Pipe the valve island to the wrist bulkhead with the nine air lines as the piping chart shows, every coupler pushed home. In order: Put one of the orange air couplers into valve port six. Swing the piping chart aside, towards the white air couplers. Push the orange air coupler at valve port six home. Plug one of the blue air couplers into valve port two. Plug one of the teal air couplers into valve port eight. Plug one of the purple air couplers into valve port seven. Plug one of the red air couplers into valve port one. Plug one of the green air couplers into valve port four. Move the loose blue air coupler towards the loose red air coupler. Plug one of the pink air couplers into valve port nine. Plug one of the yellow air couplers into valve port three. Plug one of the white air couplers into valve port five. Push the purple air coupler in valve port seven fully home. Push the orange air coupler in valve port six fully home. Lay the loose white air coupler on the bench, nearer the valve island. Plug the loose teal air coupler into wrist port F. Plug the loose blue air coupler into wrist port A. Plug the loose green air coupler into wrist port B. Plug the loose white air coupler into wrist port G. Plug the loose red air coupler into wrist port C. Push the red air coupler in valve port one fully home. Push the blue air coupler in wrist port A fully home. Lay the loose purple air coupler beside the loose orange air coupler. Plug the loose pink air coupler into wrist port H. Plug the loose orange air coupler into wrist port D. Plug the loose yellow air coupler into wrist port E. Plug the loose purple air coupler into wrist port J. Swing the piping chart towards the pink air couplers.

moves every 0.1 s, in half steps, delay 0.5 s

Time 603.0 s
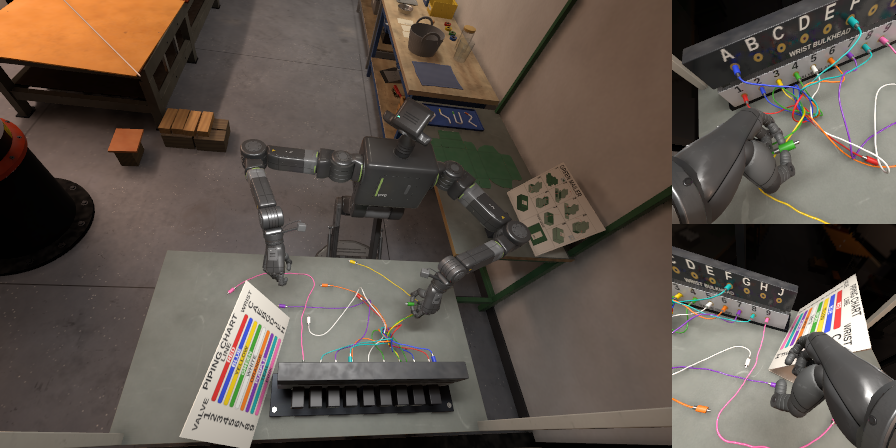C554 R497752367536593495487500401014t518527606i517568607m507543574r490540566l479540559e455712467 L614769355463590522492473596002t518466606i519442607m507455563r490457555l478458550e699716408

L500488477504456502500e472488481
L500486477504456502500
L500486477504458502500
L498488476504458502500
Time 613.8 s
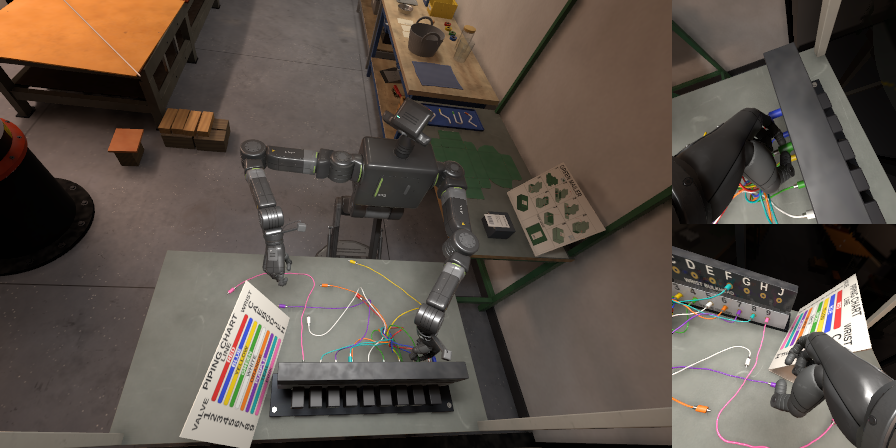C554 R497752367536593495487500401014t518527606i517568607m507543574r490540566l479540559e455712467 L611766306464585463411457487004t517467607i518442609m507455563r490457555l478458550e644714390

L514456537499512496500i499494499m500500506r500501504l501501503
L508452552501522489500i500499500m500500505
L497458564501530482500i500503501r500500502l500500502
L489464570500536477500i500504501m500500502r500500502
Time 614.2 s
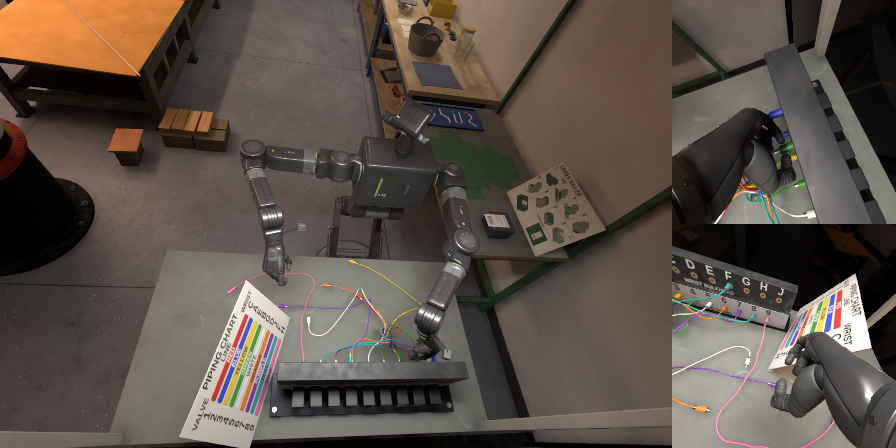C554 R497752367536593496487500401014t518527606i517568607m507543574r490540566l479540559e455712467 L611765307464585463411457487013t517473607i518435608m507456565r490458558l478459552e644713390

L488468568500534477500r500500502l500500502
L491474556501530482500r500500502l500500502
L496480539500522487500i500501500r500500502
L499490524499512493500
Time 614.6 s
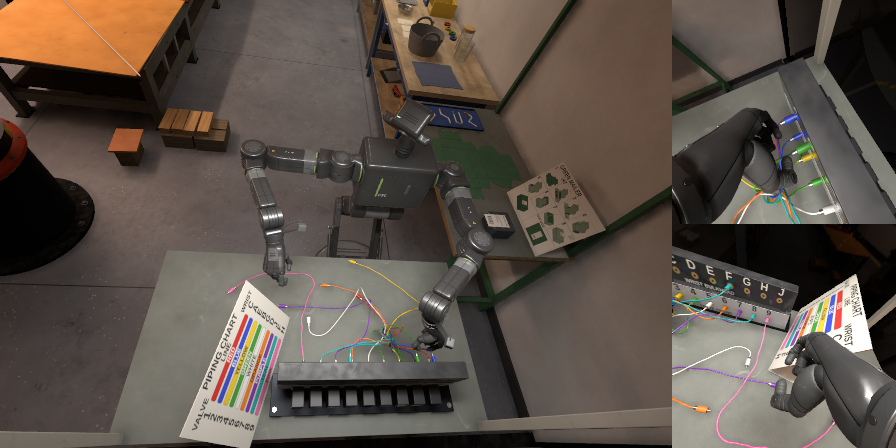C554 R498752367536593496488500401014t518527606i517568607m507543574r490540566l479540559e455712467 L613758314465587466408462497017t517474607i517429607m507456573r490459562l479460556e655710390

hold
hold
hold
R503498485 L525498516499510498500e532488508
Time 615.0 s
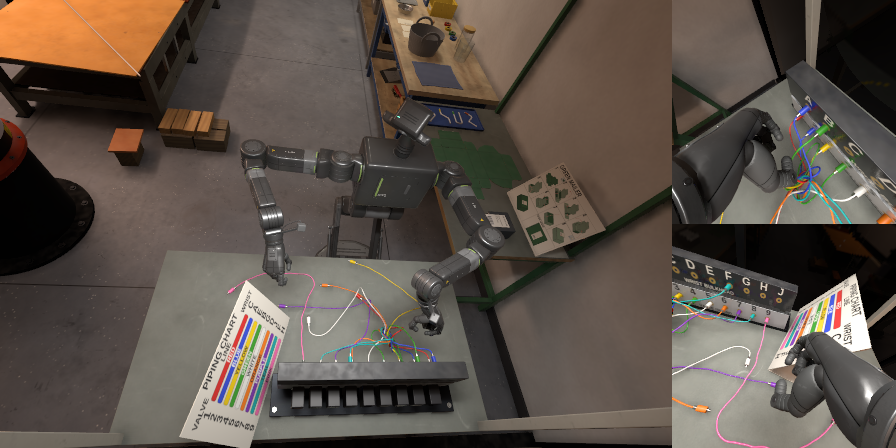C554 R497752367536593495487500401014t518527606i517568607m507543574r490540566l479540559e455712467 L611752326471592473405475517015t517474607i517432608m507456574r490459565l478460559e663707391

R505498465 L552498530499520496500e569488519
R507496445 L581496543499528496500
R507496438 L593498551498532494500
R505496442 L598498555496534495500
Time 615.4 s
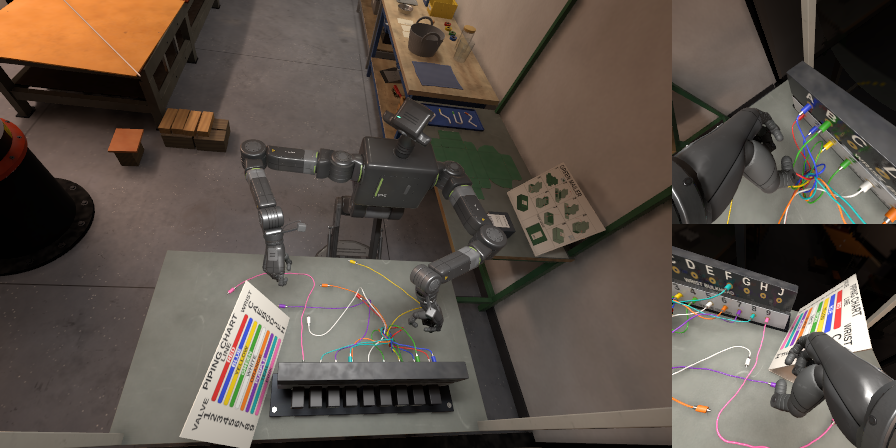C554 R497752367536593496487500401014t518527606i517568607m507543574r490540566l479540559e455712467 L611752328472592473405477521015t517474606i517433608m507456574r490459566l478460559e664706392

R503498459 L598498558496536495500
R501498479 L596498556496536495500e611500578
L598496558495536494500e608498590
L600498558495536494500
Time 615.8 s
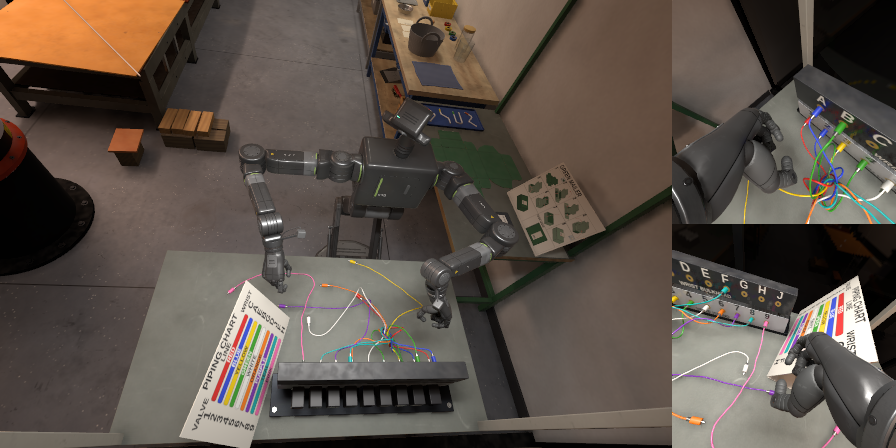C554 R498752359536593496488500401014t518527606i517568607m507543574r490540566l479540559e455711461 L621752334471593476408480534015t517474606i517433608m507456574r490459566l478460559e676704395

L599498556496536495500
L599500556495536497500
L599498556495536497500
L599498556495536497500
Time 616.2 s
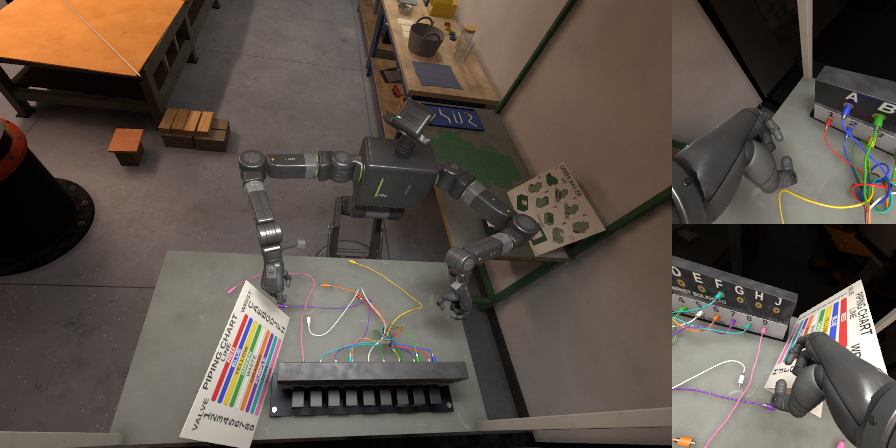C554 R498752352536593496488500401014t518527606i517568607m507543574r490540566l479540559e456711452 L640752345469593480418484556015t517474606i517433608m507456574r490459566l478460559e699705408

L598498555495536497500
L598500555493536498500
L598500555493536498500
L598498555493536498500
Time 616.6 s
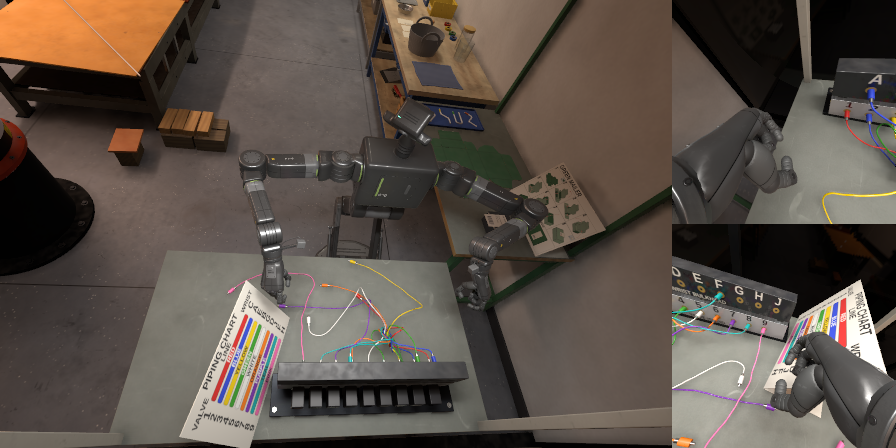C554 R498752352536593496487500401014t518527606i517568607m507543574r490540566l479540559e456711452 L659752356468593485434489574015t517474606i517433608m507456574r490459566l478460559e718707429

L594498553493536498500
L579498544493530498500
L560498534494524499500
L534500517
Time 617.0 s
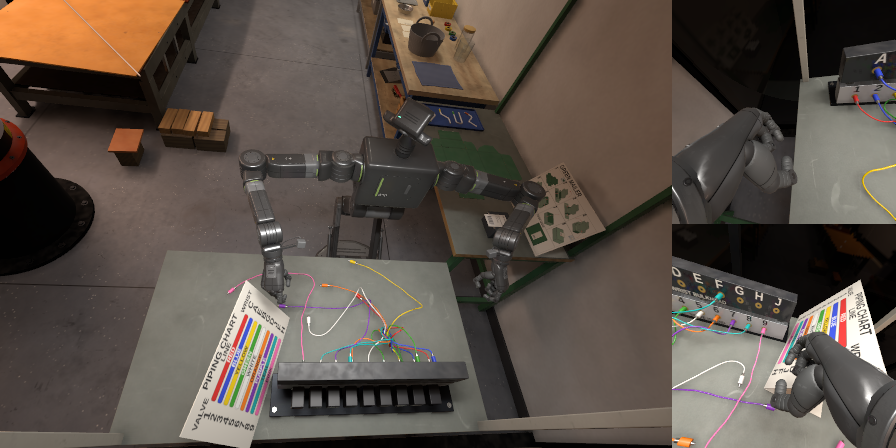C554 R498752352536593495487500401014t518527606i517568607m507543574r490540566l479540559e456711452 L678752367466593489454494589015t517474606i517433608m507456574r490459566l478460559e729710456

hold
hold
hold
hold
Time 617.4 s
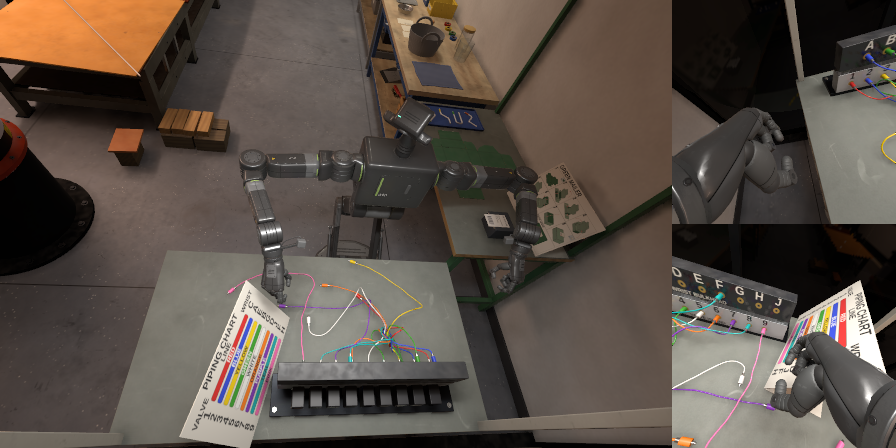C554 R498752352536593495487500401014t518527606i517568607m507543574r490540566l479540559e456711452 L695751377465593491474499597015t517474606i517433608m507456574r490459566l478460559e730711478

hold
hold
L499500498
R500500500 L497500497
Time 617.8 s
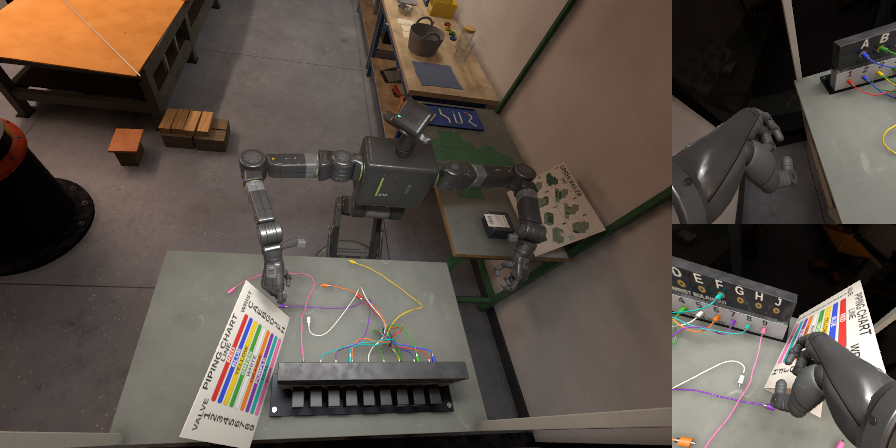C554 R498752352536593495487500401014t518527606i517568607m507543574r490540566l479540559e456711452 L698751378465593492478500597015t517474606i517433608m507456574r490459566l478460559e730711482

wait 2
L500500500
R500498500
B504500500
B515500500
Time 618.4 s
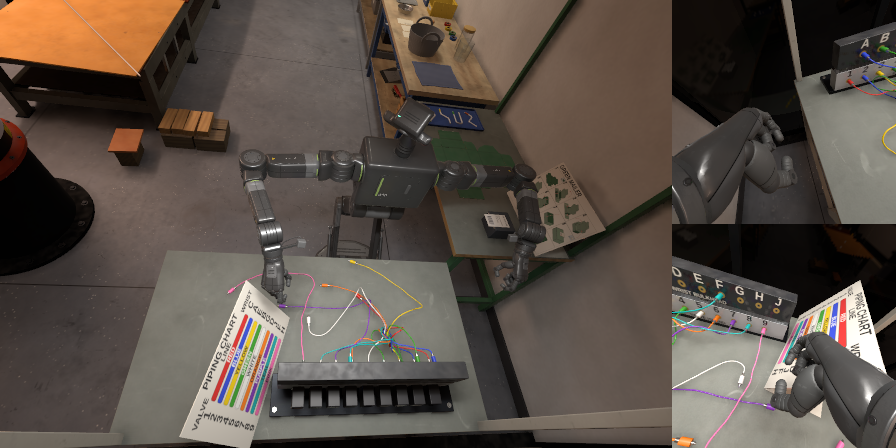C554 R498752352536593495487500401014t518527606i517568607m507543574r490540566l479540559e456711452 L698751378465593492478500597015t517474606i517433608m507456574r490459566l478460559e730711482

B528500500
B533499499
B526499499
hold
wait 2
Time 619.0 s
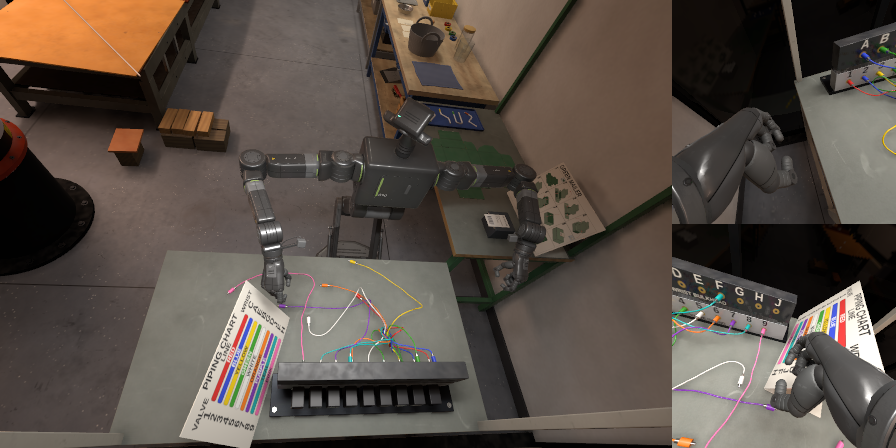C554 R498751352536593495487499401014t518527606i517568607m507543574r490540566l479540559e456711450 L698751377465593492478500597015t517474606i517433608m507456574r490459566l478460559e730711479

hold
hold
hold
hold
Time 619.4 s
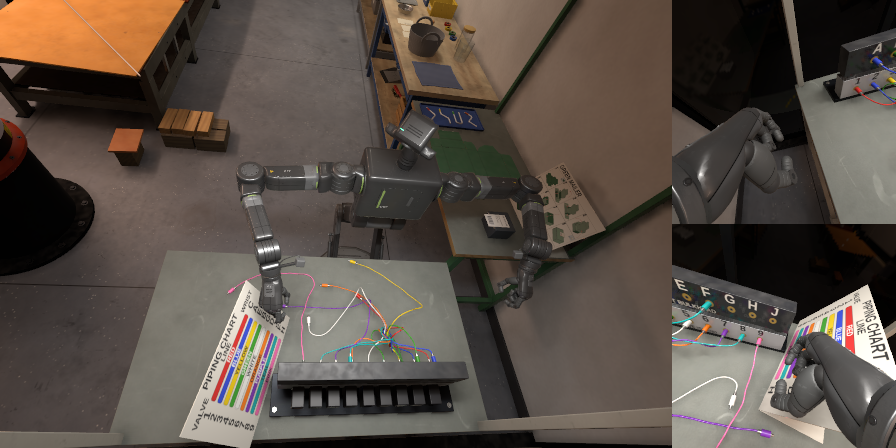C554 R499753337535593497487501401014t518527606i517568607m507543574r490540566l479540559e456711440 L698753362465593494478498598015t517474606i517433608m507456574r490459566l478460559e730711469

hold
hold
hold
hold
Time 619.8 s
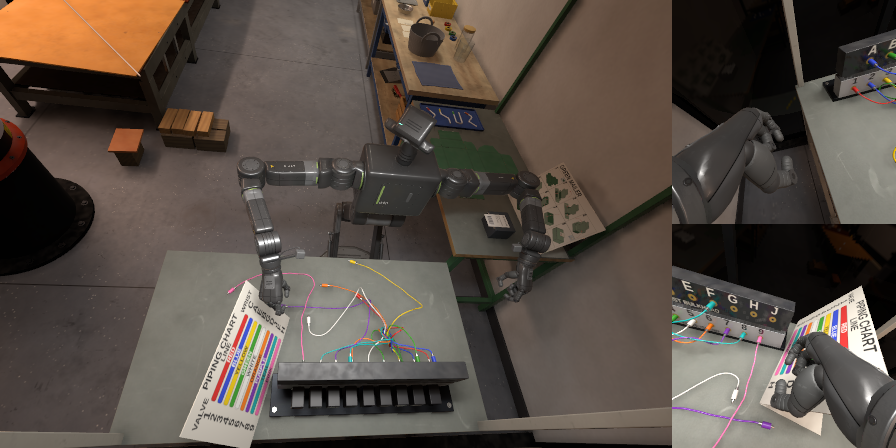C554 R498751342536593495487499401014t518527606i517568607m507543574r490540566l479540559e456711441 L698751367465593492478500598015t517474606i517433608m507456574r490459566l478460559e730711470

R509502495500490500500
R519504492500478500500
R531506491500468500500
R534506491500464500500
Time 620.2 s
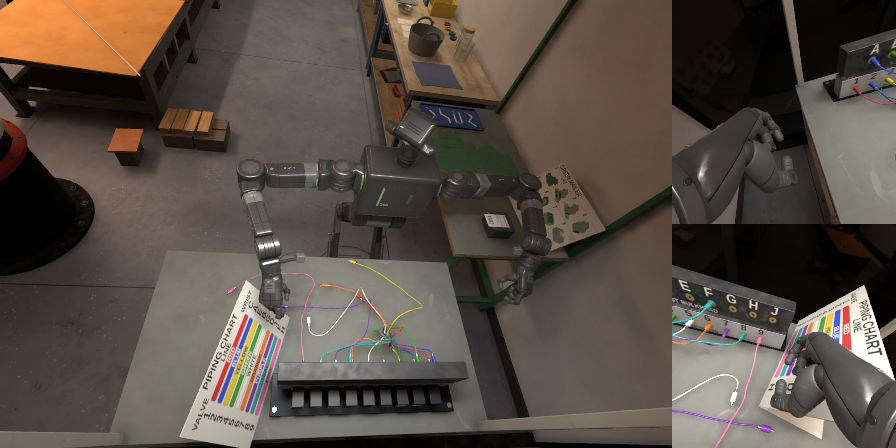C554 R498752340536593495487500401014t518527606i517568607m507543574r490540566l479540559e456711440 L698752366465593492478500598015t517474606i517433608m507456574r490459566l478460559e730711469

R538506490500460500500
R538506490500460500500
R538508490500458500500
R537508491500460500500
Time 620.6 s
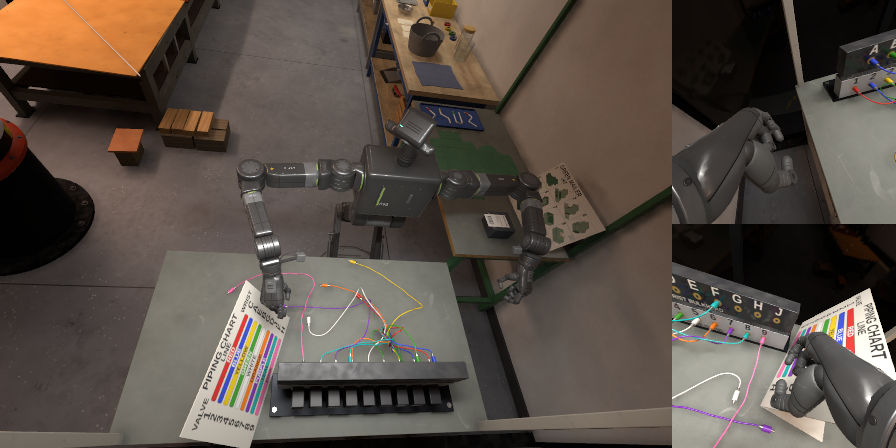C554 R500752340536593498494500400014t518527606i517568607m507543574r490540566l479540559e457711439 L698751366465593492478500598015t517474606i517433608m507456574r490459566l478460559e730711469

R537510491500460500500
R535512492500460500500
R532516492500458500500
R529518495500460500500
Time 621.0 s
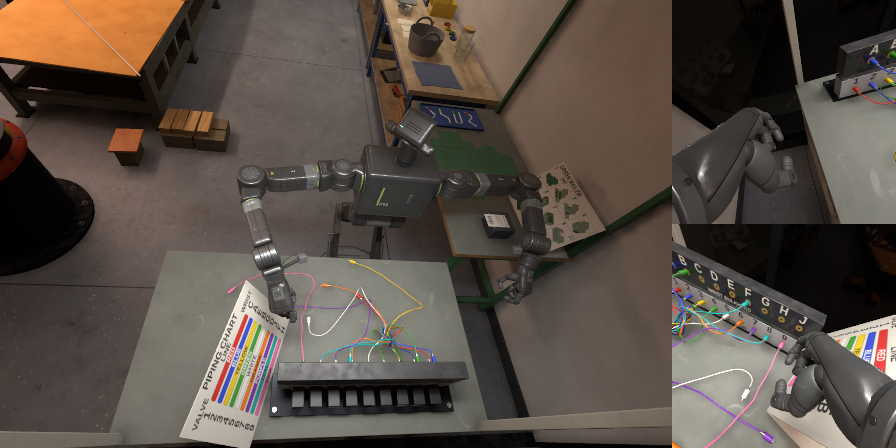C554 R507753339535593507520500402014t518527606i517568607m507543574r490540566l479540559e458711432 L698752366465593492478500598015t517474606i517433608m507456574r490459566l478460559e730711469

R526522494500460500500e524506450
R523526494500460500500e525506454
R522528495500458500500
R517532496500458500500
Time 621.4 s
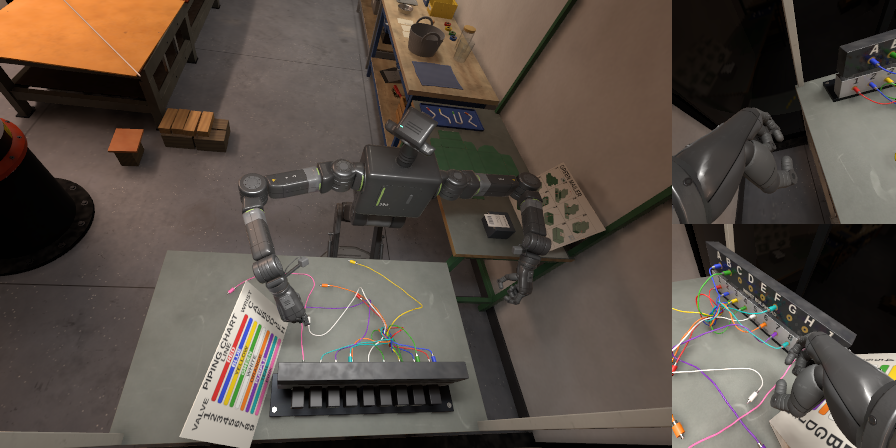C554 R514755337532593516546500411014t518527606i517568607m507543574r490540566l479540559e461712424 L698752366465593492478500598015t517474606i517433608m507456574r490459566l478460559e730711469

R516538497500460500500
R513540497500460500500
R510544500500460500500
R507546499500460500500
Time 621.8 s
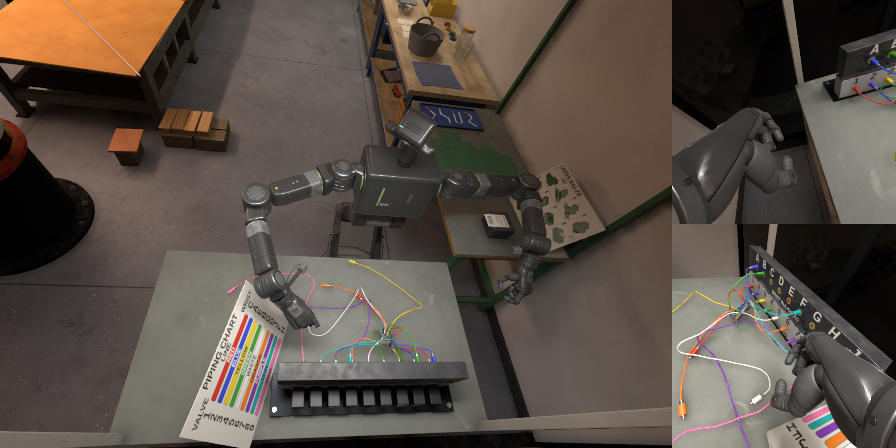C554 R519760337526593524569500427014t518527606i517568607m507543574r490540566l479540559e466714414 L698752366465593492478500598015t517474606i517433608m507456574r490459566l478460559e730711469

R503550500500460500500
R503552500500458500500
R500554500501458502500
R501556502501458502500e556520455
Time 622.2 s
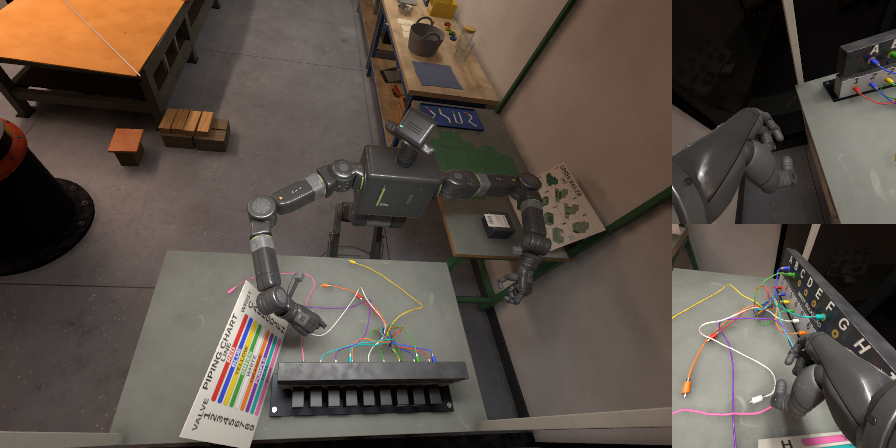C554 R523767336518593531586500449014t518527606i517568607m507543574r490540566l479540559e472717405 L698752366465593492478500598015t517474606i517433608m507456574r490459566l478460559e730711469

R501554502498460501500e555518456
R501552502498462501500
R501544502500466500500
R501532502500474500500
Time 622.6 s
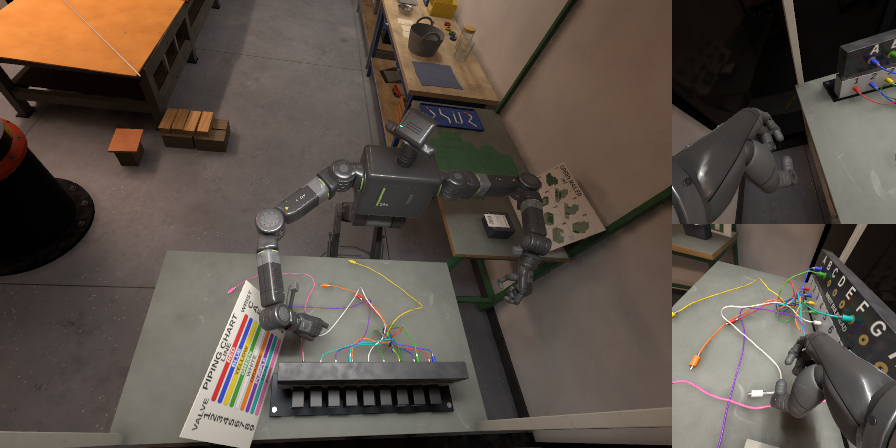C554 R523777336509593534597499475014t518527606i517568607m507543574r490540566l479540559e480723397 L698752366465593492478500598015t517474606i517433608m507456574r490459566l478460559e730711469

R498516501500486500500
hold
hold
R498498501
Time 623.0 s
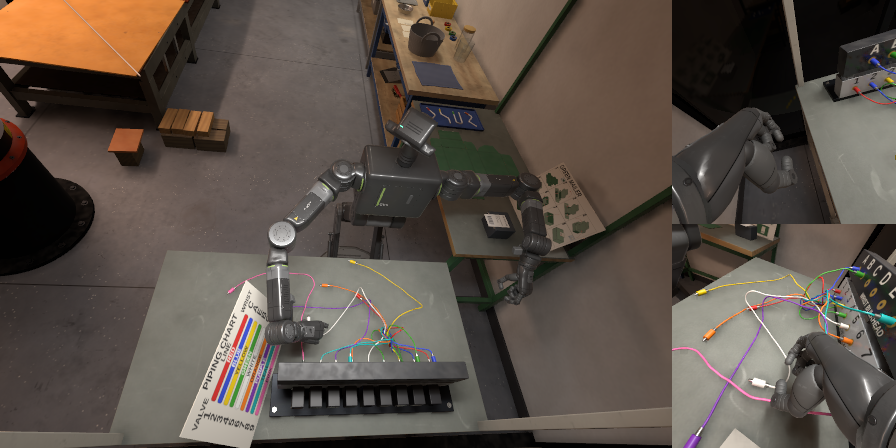C554 R523788336499593536600500502014t518527606i517568607m507543574r490540566l479540559e491727389 L698752366465593492478500598015t517474606i517433608m507456574r490459566l478460559e730711469

hold
hold
R497508513500504500500
R493520526500506500500
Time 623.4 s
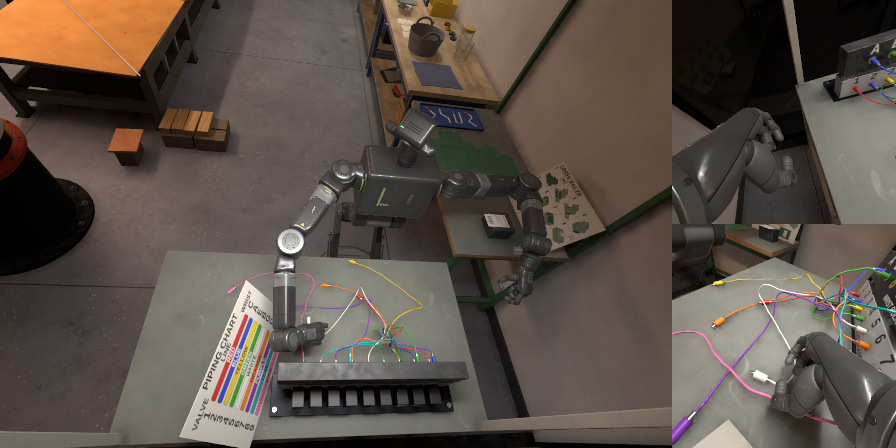C554 R523792336495593536599500514014t518527606i517568607m507543574r490540566l479540559e497729385 L698752365465593492478500598015t517474606i517433608m507456574r490459566l478460559e730711469

R490534536500508500500
R490536536499508498500
R493536526
R494530512
R498524504500502500500
